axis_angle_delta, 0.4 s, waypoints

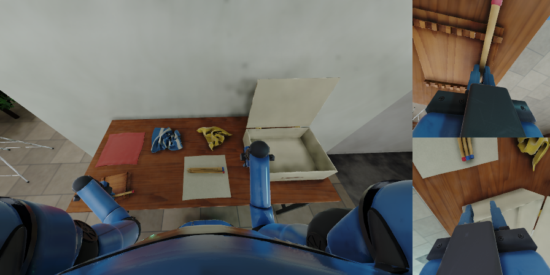R 447 -235 185, 27 -3 -96, 96 0 27, 40. L 328 540 28, 0 0 -100, -98 -21 0, 11. Base. Camera 104 -3 874, 60 -3 -80, -4 -100 0

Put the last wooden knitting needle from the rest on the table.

right position: 0.0 0.0 0.0
left position: 0.0 0.0 0.5; gripper: 0.8
base: 0.0 0.0 0.0
